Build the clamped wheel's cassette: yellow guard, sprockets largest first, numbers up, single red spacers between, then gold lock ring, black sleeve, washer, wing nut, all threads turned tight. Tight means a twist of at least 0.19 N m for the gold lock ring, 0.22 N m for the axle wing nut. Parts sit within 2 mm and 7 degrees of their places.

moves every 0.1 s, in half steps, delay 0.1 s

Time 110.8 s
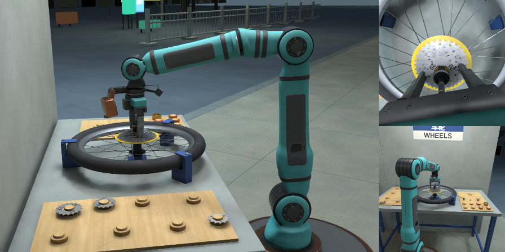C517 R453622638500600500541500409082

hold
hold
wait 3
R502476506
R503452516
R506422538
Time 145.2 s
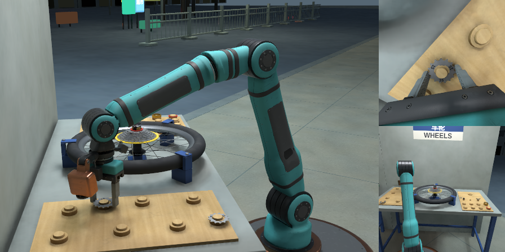C517 R440647543500600500593500463063

R505422536500508500500
R510402564500516500500
R514392594500522500500
R518392618500528500500
R519402637500530500500
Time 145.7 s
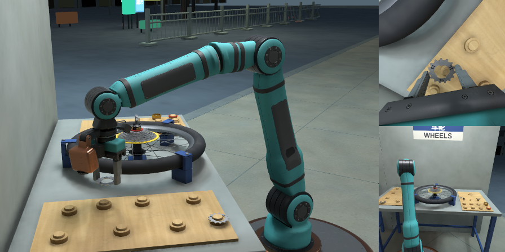C517 R441631553500600500589500455063

R521412647500532500500
R523424653500534500500
R522432657502536499500
R523438661502538499500
R524442663502538499500
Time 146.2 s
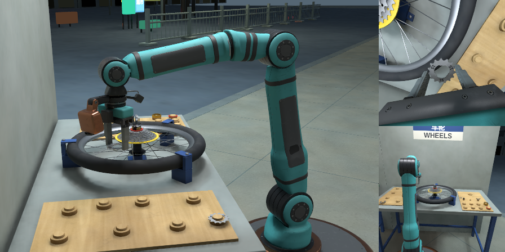C517 R445615582500600499577499436063

R524444663503538501500
R524444663503536501500
R524446663503536501500
R523452661502536499500
R522470651502534499500
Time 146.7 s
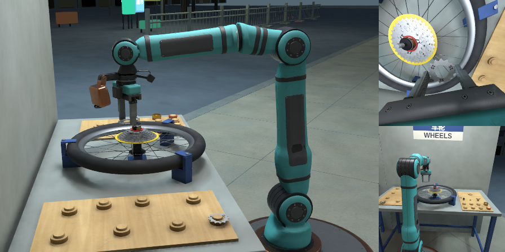C517 R449604614500600499558500418063

R519492637502532499500
R515508604502524499500
R512514574502516499500
R507512540
R504508520
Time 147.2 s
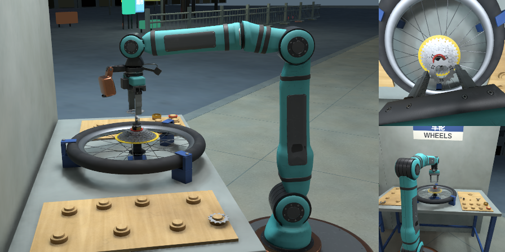C517 R452603637500600500542500409063

R504502505501502502500
hold
hold
hold
hold
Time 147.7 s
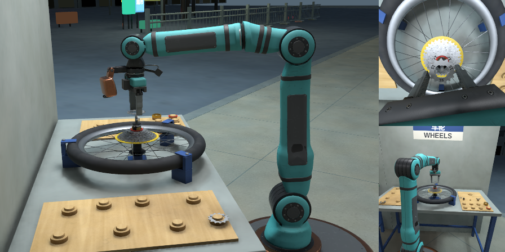C517 R453604638500600500541500409063

hold
hold
R501498497
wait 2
R504508499
R504520499
R504538499
R502548499
R502552499
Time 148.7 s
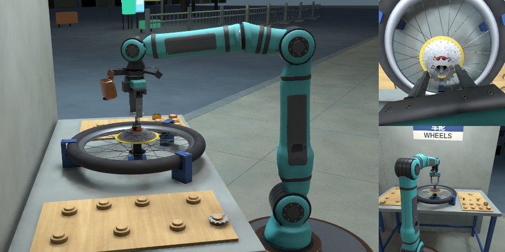C517 R453607638500600500541500409063

R502546499
R504542499
R504536499
R504528499
R502520499
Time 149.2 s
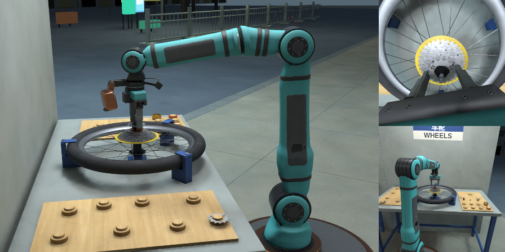C517 R453617638500600500541500409063

R501510497
hold
hold
hold
R502498499500500500513
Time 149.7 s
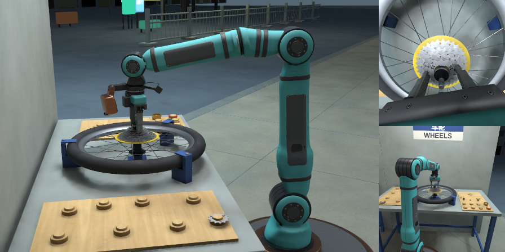C517 R453619638500600500541500409063

hold
hold
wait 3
R504476507
R506452519
R512428549
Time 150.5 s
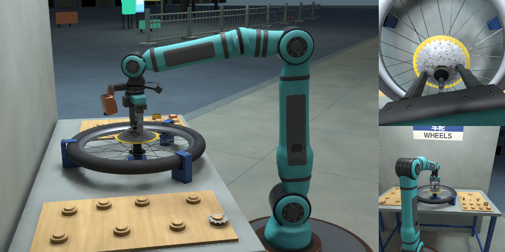C517 R453619638500600500541500409076

R517420579
R523440608
R528466630
R529500646
R532520656500498500482
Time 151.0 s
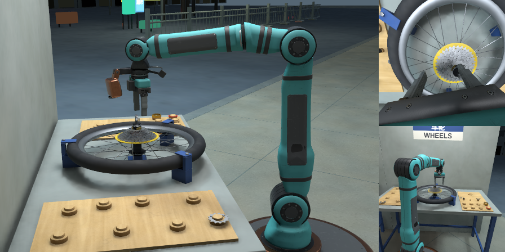C517 R456607654500600500541500409076

R534534661
R535540665
R535544665502500499500
R533546666
R533546666
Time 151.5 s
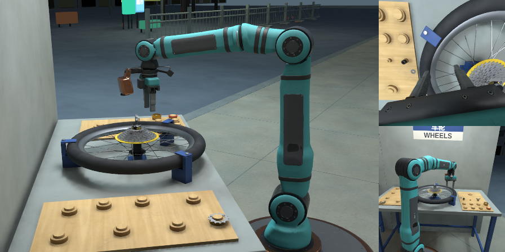C517 R462613685499600499542499409058

R533544666
R535544665
R535544665
R535544665
R536544667
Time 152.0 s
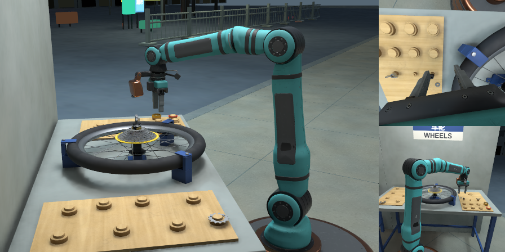C517 R468622718500600499542499409058

R533544666502498499500
R533544666
R533544666
R533544666
R534544661
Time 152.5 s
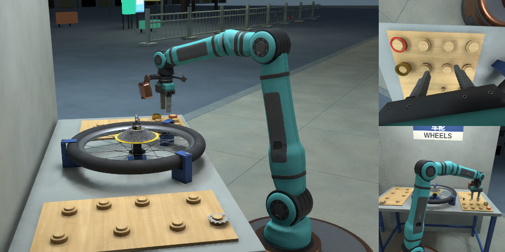C517 R474631751500600499542499409058

R531540652
R525532622
R518524589
R512512551
hold
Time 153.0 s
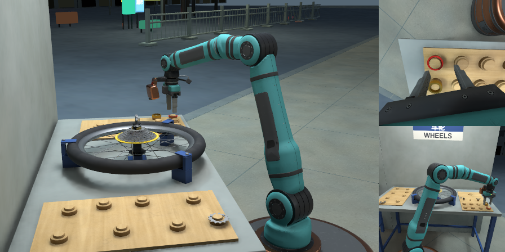C517 R480639778500600499542499409058

hold
hold
hold
R503506501
R503516501
R503528501
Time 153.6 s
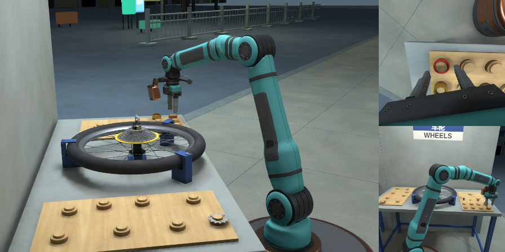C517 R480640781500600500542500409058

R500532500
R502528499
R501520497
R502512499
R502504499
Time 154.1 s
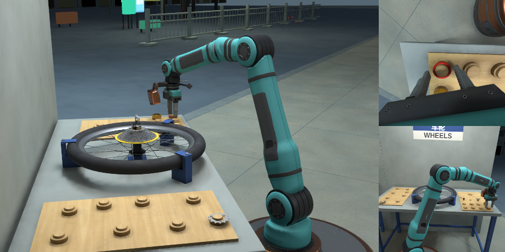C517 R480646782500600500542500409058

hold
hold
R502496499500500500476
hold
hold
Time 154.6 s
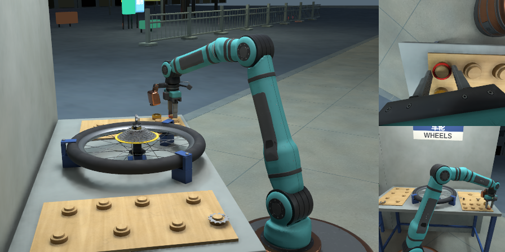C517 R480646782500600500542500409043

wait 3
R503478495
R500456487
R495436458
R487428422
R481432384
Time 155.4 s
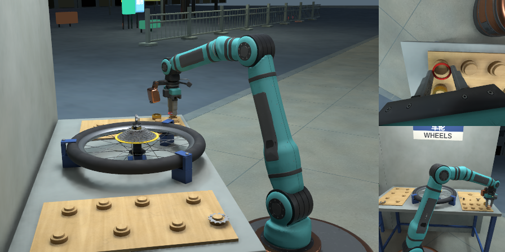C517 R480642780500600500542500409043

R476440356
R474448342
R472452337
R471452335
R473452334
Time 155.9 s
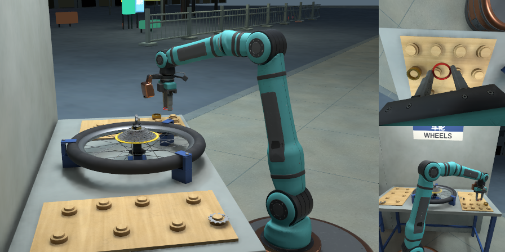C517 R475630753500600500542500409043

R473452334
R473452334
R471452333
R471452333
R471452333
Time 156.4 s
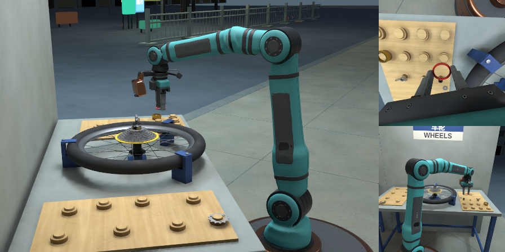C517 R469621721500600501542500409043

R471452333
R471452333
R473452332
R471452333
R473452332
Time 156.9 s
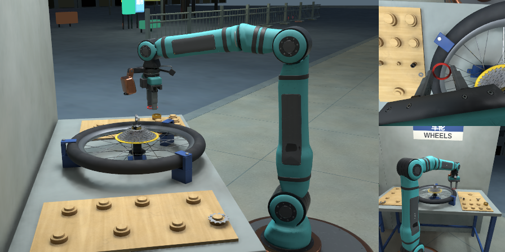C517 R462612688500600501542500409043

R471454333
R471458333
R472468339
R474480349
R479492377
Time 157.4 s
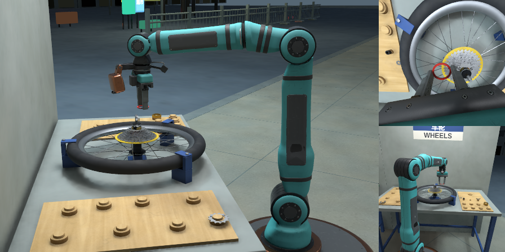C517 R456604656500600501542500409043

R485500410
R491502446
hold
hold
hold
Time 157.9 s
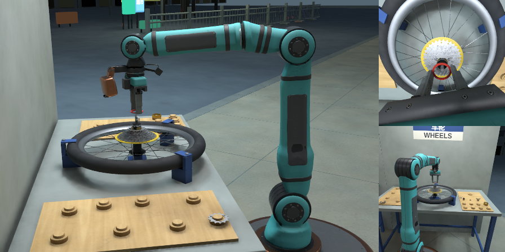C517 R453604638500600500542500409043

hold
R502506499
R502518499
R502536499
R500548500
R500552500
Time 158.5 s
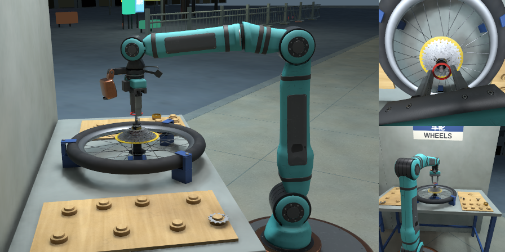C517 R453606638500600500542500409043

R502548499
R503540501
R504534501
R502526499
R502518499
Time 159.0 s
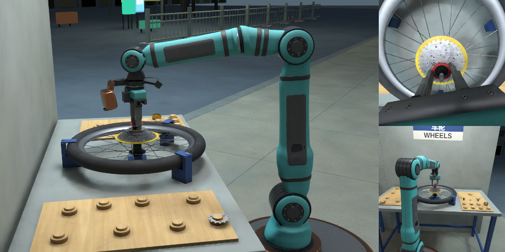C517 R453616638500600500542500409043

R502510499
hold
hold
hold
R502498499500500500513
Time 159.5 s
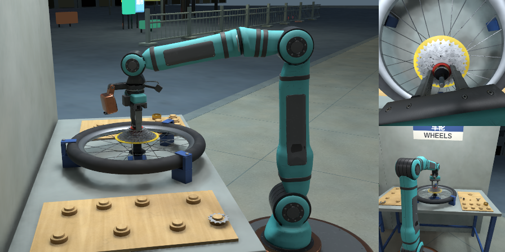C517 R453619638500600500542500409043

hold
hold
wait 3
R502474499
R504450499
R506416494
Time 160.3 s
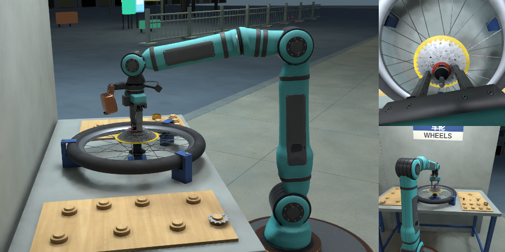C517 R453618638500600500542500409056

R511398484
R529412453
R549444419
R568486385
R579514367501500502514
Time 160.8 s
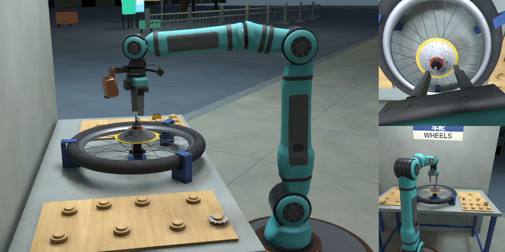C517 R456603632500600500542500409056

R584536357
R587546354
R587550354
R587552356
R587554356
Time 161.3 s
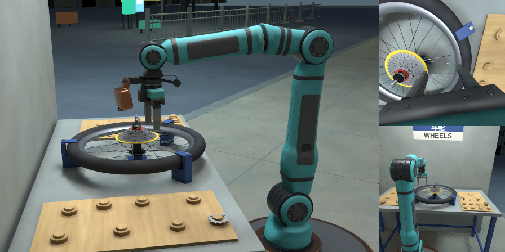C517 R472608605499600501542501409070

R587554356
R587554354
R587554354
R587554354
R587554354
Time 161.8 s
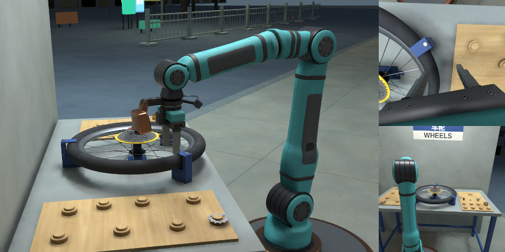C517 R488619576499600501542501409070

R587554354
R587554354
R587554354
R586554356
R584552359
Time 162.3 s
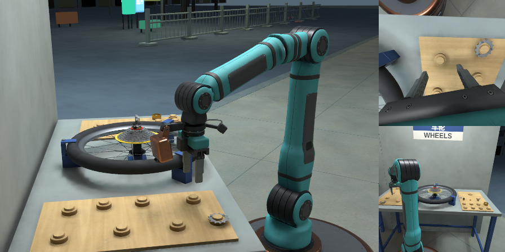C517 R505630547499600501542501409070

R579548367
R565540390
R548528421
R529516455
hold
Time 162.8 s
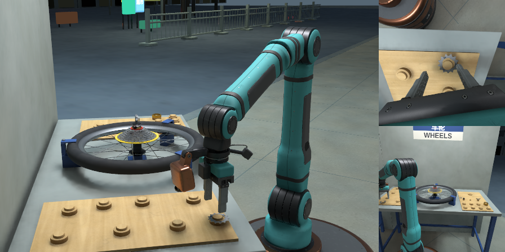C517 R519639523499600501542501409070

hold
hold
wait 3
R501498502
R499498504
hold
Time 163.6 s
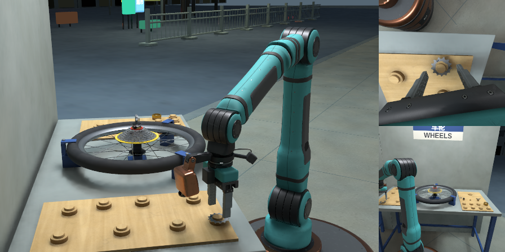C517 R520640520500600500542500409070

hold
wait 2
R501506502
R501514502
R501526502
R501530502
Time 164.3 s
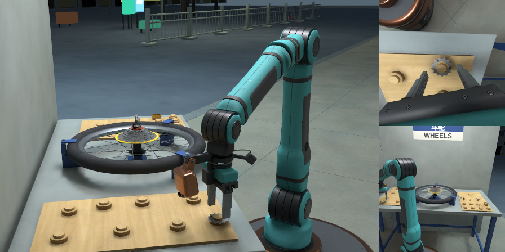C517 R520641520500600500542500409070

R501528502
R501520502
hold
hold
hold
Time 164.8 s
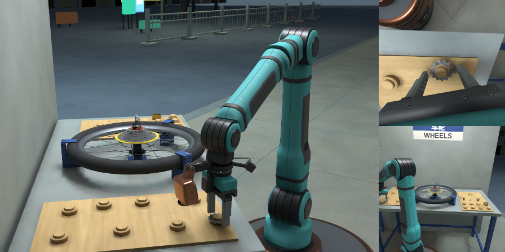C517 R520646520500600500542500409070

R503498501500500500477
hold
hold
hold
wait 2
R499478504
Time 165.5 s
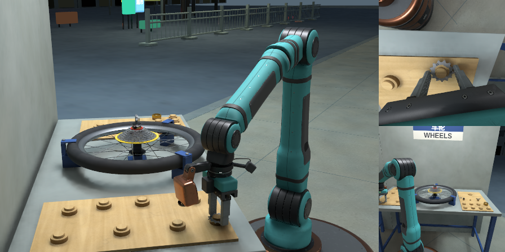C517 R520647520500600500542500409055

R497460511
R484438535500496500500
R467428561500492500500
R446428593500488500500
R433436617500486500500
